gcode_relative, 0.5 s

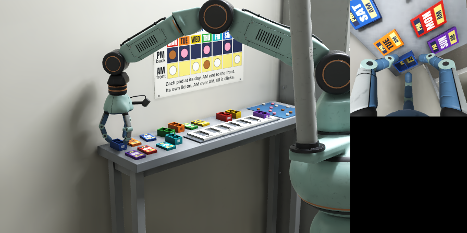R 496 408 890, 1 0 -100, -48 88 0, 51, tips 0 -33 146, 29 17 146, -29 16 147. Base. Camera -861 1261 1416, 75 -60 -28, -63 -78 -2

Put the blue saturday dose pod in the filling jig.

G91 G1 X0.0 Y0.7 Z-14.1
